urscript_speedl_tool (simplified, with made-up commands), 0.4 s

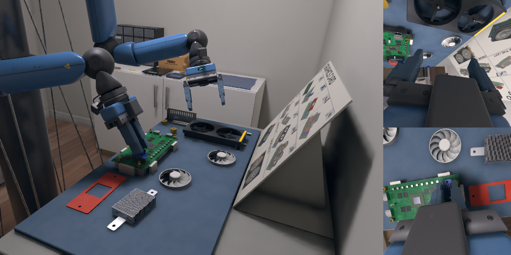R -112 326 599, 46 87 -18, -37 0 -93, 18. L 63 268 798, 18 77 -62, 96 -26 -5, 94. Base. Camera 1253, 2 41 91, 100 -6 0

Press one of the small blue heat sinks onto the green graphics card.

right: speedl(in_tool([-0.006, 0.000, 0.016, -0.01, 0.00, 0.02]), a=5)
right: rq_move(255)
left: speedl(in_tool([0.000, 0.000, 0.000, 0.00, 0.00, 0.00]), a=5)
left: rq_move(0)
set_base([0.000, 0.000, 0.000])
